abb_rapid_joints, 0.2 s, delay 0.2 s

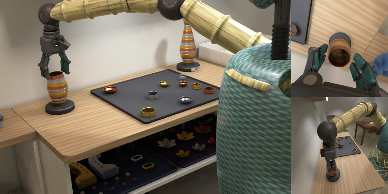R joints 123 -16 32 43 -22 -77 35, 923 207 163, 9 0 -100, -1 100 0, 75. Torso joints 496. Camera -550 919 669, 73 -57 -37, -63 -77 -5
MoveAbsJ [122.9,-16.5,32.5,43.0,-21.8,-76.7,34.6], vmax, fine, tool0;
g_MoveTo 74.9;
Set_torso [496.5];

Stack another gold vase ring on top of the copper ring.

MoveAbsJ [131.5,-12.8,33.8,58.5,-20.9,-70.9,37.8], vmax, fine, tool0;
g_MoveTo 71.9;
